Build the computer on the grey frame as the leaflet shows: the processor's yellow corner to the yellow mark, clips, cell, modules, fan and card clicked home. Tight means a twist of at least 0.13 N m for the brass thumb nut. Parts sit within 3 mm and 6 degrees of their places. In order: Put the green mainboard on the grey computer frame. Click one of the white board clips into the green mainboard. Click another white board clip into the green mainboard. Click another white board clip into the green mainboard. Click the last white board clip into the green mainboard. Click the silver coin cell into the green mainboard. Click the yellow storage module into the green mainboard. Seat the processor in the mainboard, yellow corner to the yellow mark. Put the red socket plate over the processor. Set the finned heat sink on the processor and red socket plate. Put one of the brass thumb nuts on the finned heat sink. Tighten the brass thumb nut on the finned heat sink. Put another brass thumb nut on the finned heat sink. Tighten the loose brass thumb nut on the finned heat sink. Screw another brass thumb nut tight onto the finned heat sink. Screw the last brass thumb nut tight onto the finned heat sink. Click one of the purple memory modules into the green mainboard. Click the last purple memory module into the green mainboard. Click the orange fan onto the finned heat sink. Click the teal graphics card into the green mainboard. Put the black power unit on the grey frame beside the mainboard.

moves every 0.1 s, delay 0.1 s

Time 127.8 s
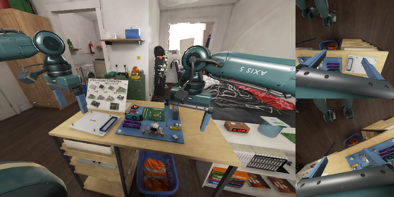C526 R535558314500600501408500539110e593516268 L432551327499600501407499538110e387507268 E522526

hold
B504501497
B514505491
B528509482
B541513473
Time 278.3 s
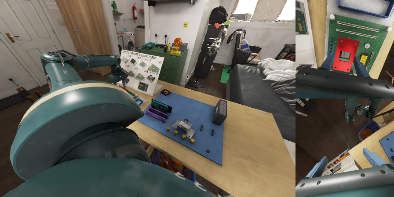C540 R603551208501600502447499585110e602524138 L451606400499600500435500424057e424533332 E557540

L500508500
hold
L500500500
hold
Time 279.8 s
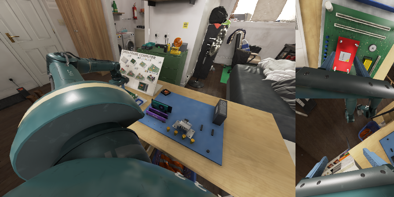C540 R603551208501600502447499585110e602524138 L450615401500600501437500422057e425534334 E557540

hold
L500501500
L500500500500500500510
hold
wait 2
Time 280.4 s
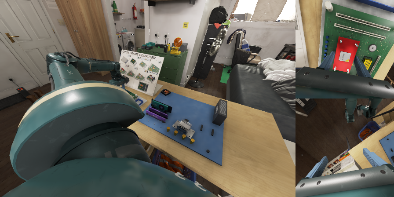C540 R603551208501600502447499585110e602524138 L450615400500600500437500422066e425534334 E557540

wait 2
L500499500
L501495500500501500500
L505483496500503500500
L512472491500505500505
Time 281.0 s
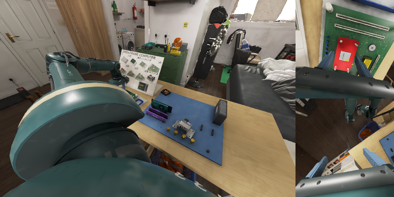C540 R603551208501600502447499585110e602524138 L450614400499600500436500423067e425534334 E557540

L524474482500511500500
L536482473500517500500e491499491
L542487469500520500500
L543490469499520500500
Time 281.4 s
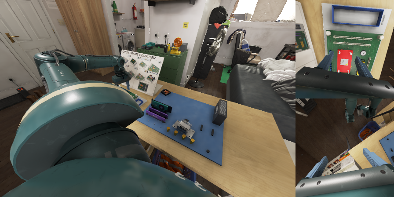C540 R603551208501600501447499585110e602524138 L465603390500600501420501440070e421532330 E557540

L542492469499519500500
L543492468499519500500
L543492468499520500500
L543492469500520500500
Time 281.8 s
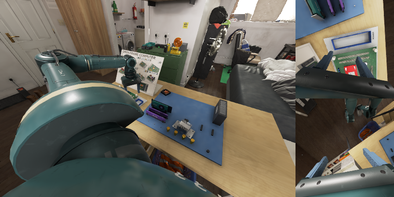C540 R603551208501600501447499585110e602524138 L483599376500600501406500465072e423532332 E557540

L542493470500520500500
L542494469499519500500
L543498469499519499500
L542503469500519500500
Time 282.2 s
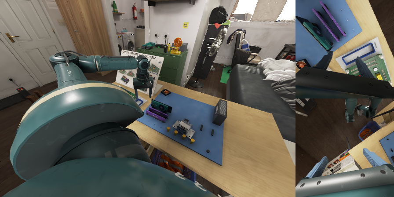C540 R603551208501600501447499585110e602524138 L499597364500600501401500490072e428534336 E557540

L542506469500520500500
L542506470500520500500
L543506469500520499500
L542506469500519500500
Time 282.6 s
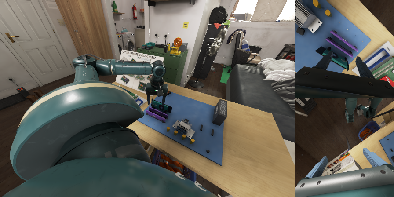C540 R603551208501600501447499585110e602524138 L518599351500600501402500520072e440540344 E557540

L542506469500519500500e544513515
L542506470500519500500e545509513
L543506469500520499500
L542506470500519500500
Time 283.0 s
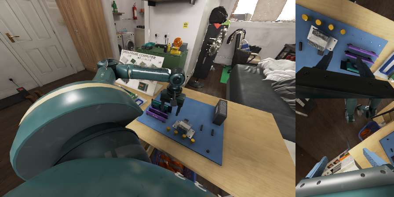C540 R603551208501600501447499585110e602523138 L536602337500600501412500547072e459545351 E557540

L538505473500517500500
L532504477500515500500
L522503484500511499500
L513502490500506499500
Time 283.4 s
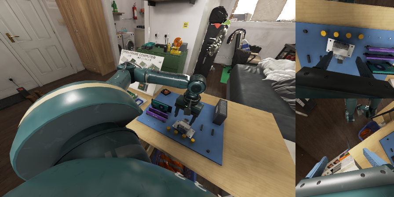C540 R603551208501600502447499585110e602524138 L552604325500600501427500568072e481550352 E557540

L506501495
L502500498499501500500
L500500500
L500500501500500500500
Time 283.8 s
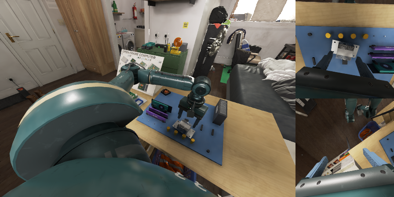C540 R603551208501600502447499585110e602524138 L554604324501600500429500570072e483550352 E557540

hold
L500500500
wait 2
L499505499
L499512499
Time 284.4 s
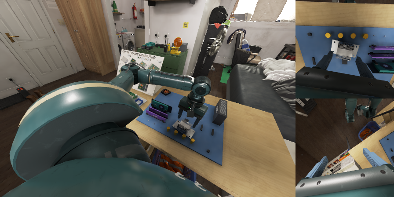C540 R603551208501600502447499585110e602524138 L554604324501600501429500570072e483550352 E557540

L500521499
L500526500
L500523500500499499500
L500516500
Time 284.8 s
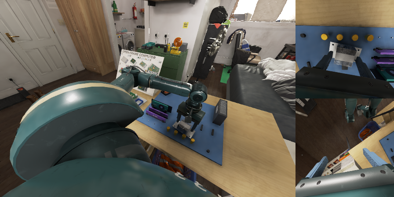C540 R603551208501600502447499585110e602524138 L553613324500600500429500570072e483553351 E557540

L500508500500500500500
L500502500
hold
L500500500500500500460
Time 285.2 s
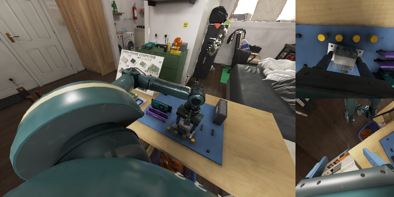C540 R603551208501600502447499585110e602524138 L553616324501600500428500570072e483555351 E557540

L500500500500500500460
L500500500500500500460
L500500500500500500460
L500500500500500500490
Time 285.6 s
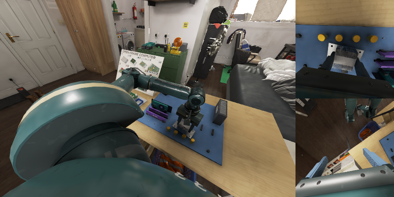C540 R603551208501600502447499585110e602524138 L553616324501600500428500570056e483555351 E557540

L500500500500500500490
L500500500500500500490
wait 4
L500497500
L500492500
L498481502
L493473505
L481468514
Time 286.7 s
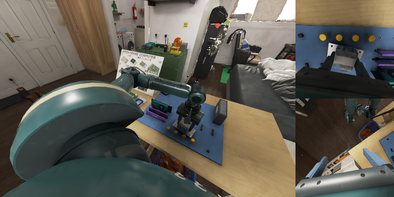C540 R603551208501600502447499585110e602524138 L553611324501600500428500570056e481553352 E557540

L468468523500499500500
L460473528e452479500
L458478530
L457482531500499501500
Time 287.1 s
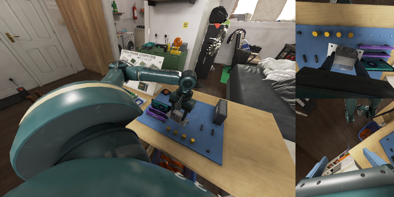C540 R603551208501600502447499585110e602524138 L539599334501600501428501569056e462545351 E557540

L456485532
L456489533500499500500
L455493534500498500500
L454496534
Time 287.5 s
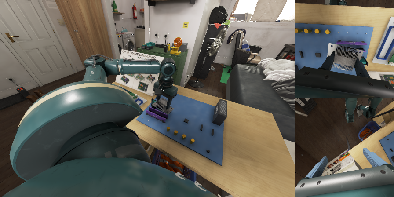C540 R603551208501600502447499585110e602524138 L520593349501600501427500568056e442539345 E557540

L454498533
L455501533500499500500
L455504533
L455505533500499500500
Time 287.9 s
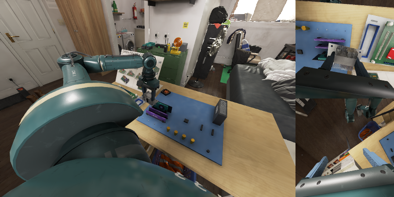C540 R603551208501600502447499585110e602524138 L502593361500600501426500567056e430536338 E557540

L455505533500498501500
L455505533e487498488
L455505534
L455505534501499500500
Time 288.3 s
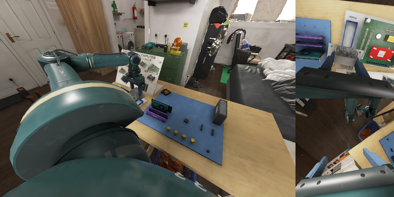C540 R603551208501600502447499585110e602524138 L480596378500600500424500565056e422533330 E557540

L455505533
L456505533501499500500
L456506532
L462510528500499500500
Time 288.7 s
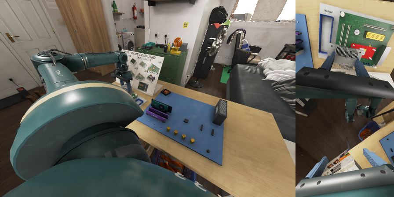C540 R603551208501600502447499585110e602524138 L463598391500600500424500565056e421532329 E557540

L470514523
L483515513501499501500
L495513505
L500507500
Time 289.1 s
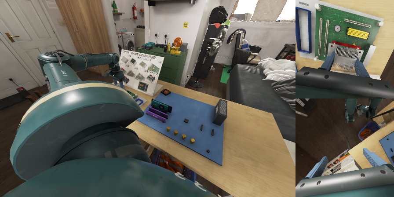C540 R603551208501600502447499585110e602524138 L450604400499600501423499563056e423533332 E557540

hold
hold
L501499500
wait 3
L500502500
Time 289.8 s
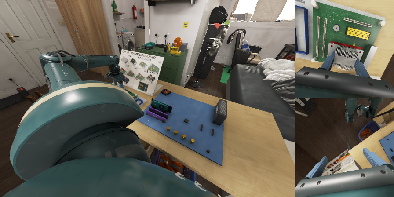C540 R603551208501600501447499585110e602524138 L450606401499600501423499563056e423533332 E557540

L501505499
L501508499
L500509500
L500509500
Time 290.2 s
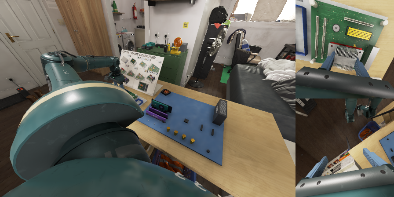C540 R603551208501600502447499585110e602524138 L450609400499600501423499564056e424533333 E557540

L500507500
L500503500
L500501500
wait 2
L500500500
L500500500500500500511
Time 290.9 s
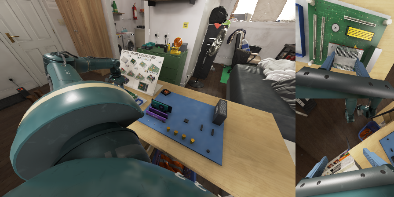C540 R603551208501600502447499585110e602524138 L450611400499600501423499564056e424534333 E557540

hold
hold
hold
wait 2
L500495500
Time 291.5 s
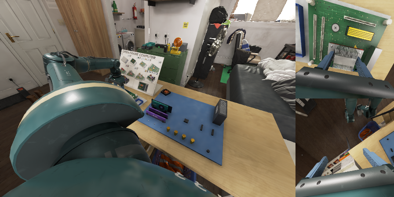C540 R603551208501600502447499585110e602524138 L450611400499600501423499564067e424534333 E557540

L501488499
L503473497500499500500
L508463492500498500462e491500492
L521473480500493500500e490499490
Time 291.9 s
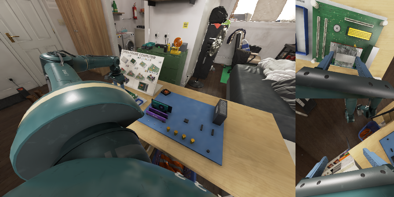C540 R603551208501600501447499585110e602524138 L451603400499600501422499563067e422533330 E557540

L534490467499488500500
L540501461499486500500
L541504460499486500500
L541505461499486500500
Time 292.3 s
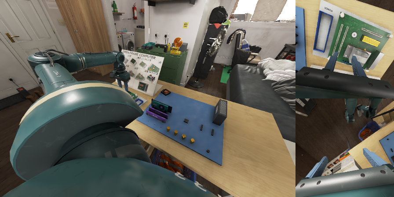C540 R603551208501600501447499585110e602524138 L463598388499600501414499551039e419531328 E557540

L541506461499486499500
L542506460499486499500
L541506460499486500500e507507509
L541506461500486500500
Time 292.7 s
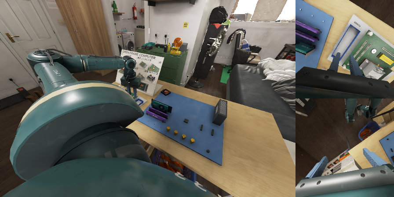C540 R603551208501600501447499585110e602524138 L483600369499600501404499529029e421532330 E557540

L541506462500486500500
L541506460499486500500
L541505461499486499500
L541505462500485499500
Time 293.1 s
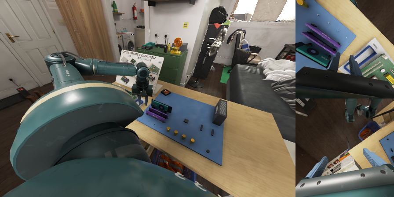C540 R603551208501600501447499585110e602524138 L499603354500600501401499512029e427535335 E557540

L541506461500485500500
L541506461500486500500
L540505462500486500500
L536505466500487500500
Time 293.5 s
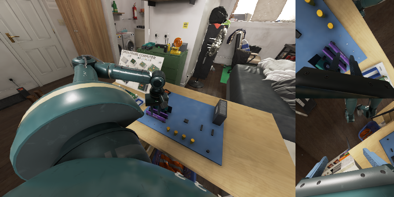C540 R603551208501600501447499585110e602524138 L518605335500600501401500488029e447543347 E557540

L531504471500489499500
L522503480500493499500e530508507
L513501488500496500500e517502505
L505500495
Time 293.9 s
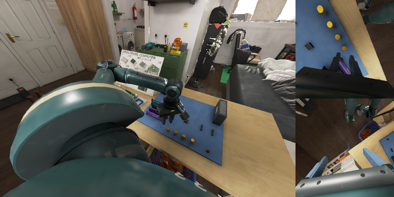C540 R603551208501600501447499585110e602524138 L530607324501600501403501474029e461547351 E557540

L501500498500499500500
hold
hold
hold
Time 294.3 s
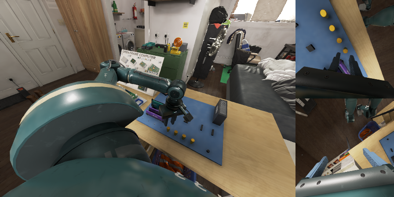C540 R603551208501600502447499585110e602524138 L531607323500600501404501473029e461547351 E557540

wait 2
L500501500
L500504500
L500514500
L500523500499500499500
L500522500
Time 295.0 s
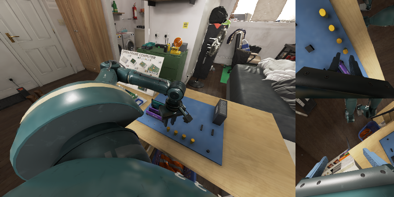C540 R603551208501600502447499585110e602524138 L531611323501600501404501473029e461548351 E557540

L500516500
L500508500
hold
hold
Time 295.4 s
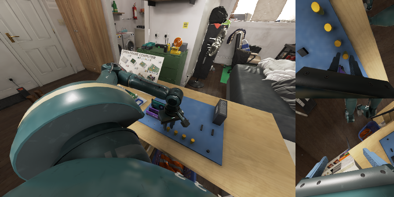C540 R603551208501600502447499585110e602524138 L531617323501600500404501473029e461550351 E557540

L500500500500500500472
hold
hold
hold
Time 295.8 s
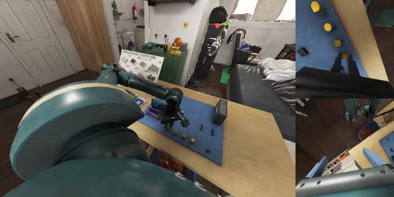C540 R603551208501600502447499585110e602524138 L531617323501600500404501473017e461550351 E557540

hold
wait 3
L500498500
L500495500
L499486500
